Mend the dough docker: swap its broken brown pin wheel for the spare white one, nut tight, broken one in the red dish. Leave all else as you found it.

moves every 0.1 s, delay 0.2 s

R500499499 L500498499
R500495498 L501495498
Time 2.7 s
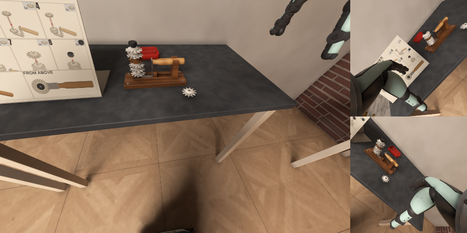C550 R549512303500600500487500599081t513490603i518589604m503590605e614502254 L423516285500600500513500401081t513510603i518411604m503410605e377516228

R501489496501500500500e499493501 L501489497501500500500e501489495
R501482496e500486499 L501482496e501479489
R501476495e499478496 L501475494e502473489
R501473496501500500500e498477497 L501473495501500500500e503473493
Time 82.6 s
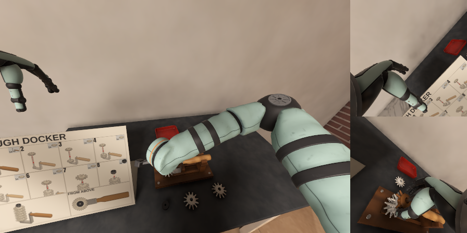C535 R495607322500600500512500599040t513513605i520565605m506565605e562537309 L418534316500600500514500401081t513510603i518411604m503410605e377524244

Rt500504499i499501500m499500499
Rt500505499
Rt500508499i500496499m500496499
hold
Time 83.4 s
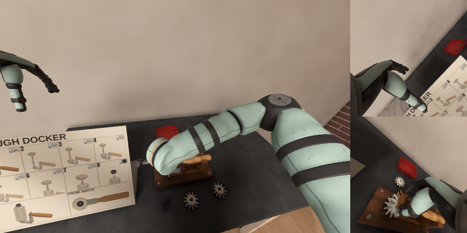C535 R495607322500600500512500599035t513515604i520561605m505563605e562537309 L418534316500600500514500401081t513510603i518411604m503410605e377524244

hold
Rm500497500
hold
R502499499
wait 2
R502487499m500497499
R502473499i499498500
R501460499t499505499i499499500
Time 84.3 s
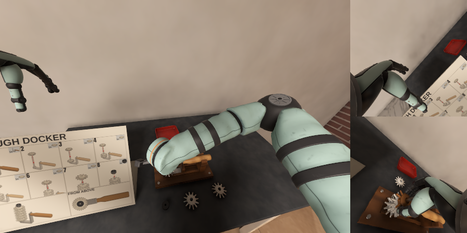C535 R495607322500600500512500599035t513514605i520561605m505563606e562536308 L418534316500600500514500401081t513510603i518411604m503410605e377524244

R501453501501499500500
R501460509502493501500m500498499
R500473519503488502500
R500492530504485502500
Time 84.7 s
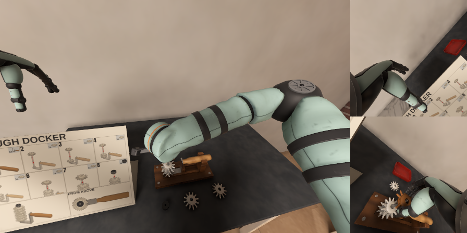C535 R495589323500600502510498599035t512514605i520561606m506563605e567526305 L418534316500600500514500401081t513510603i518411604m503410605e377524244

R499507537505483502500t501504500
R499513539506482503500
R499513539506482503500
R499513538506482503500
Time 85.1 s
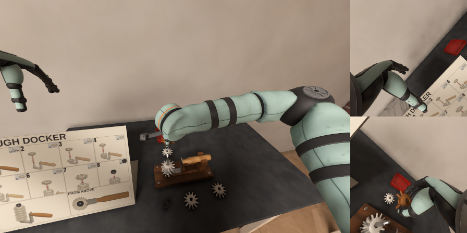C535 R494588337496600507486493599035t512515605i520562606m506563605e575537307 L418534316500600500514500401081t513510603i518411604m503410605e377524244

R500513538506482503500
R500513539506483503500
R499513539506483504500
R499514539506482504500
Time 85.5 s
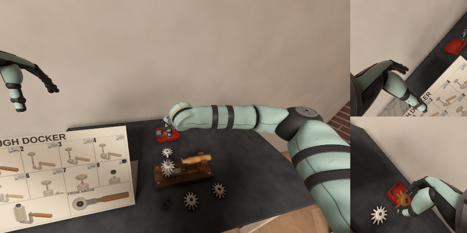C535 R493594355491599513460485591035t513514605i520562606m506563605e579548307 L418534316500600500514500401081t513510603i518411604m503410605e377524244

R499514539505482503500
R498514539505482503500
R498513538506483503500
R499516531506485503500
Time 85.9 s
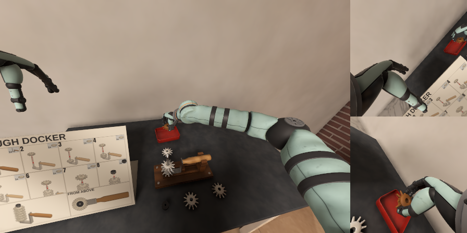C535 R492600373483597515438477575035t513514605i520562606m506563605e575556308 L418534316500600500514500401081t513510603i518411604m503410605e377524244

R500518521505488503500
R501517510504492502500
R500513501502496501500
R500506498501499501500
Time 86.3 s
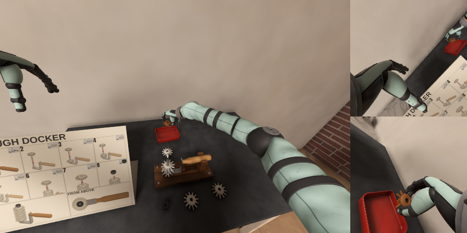C535 R492608386476596518425470559035t513514605i520562606m506563605e566567308 L418534316500600500514500401081t513510603i518411604m503410605e377524243

hold
hold
hold
hold
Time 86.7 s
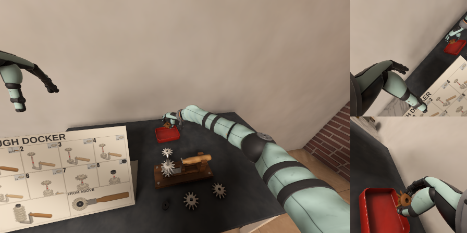C535 R492611386475595519424469556035t513514605i520562606m506563605e565569308 L418534316500600500514500401081t513510603i518411604m503410605e377524244

hold
R500497497
hold
hold
hold
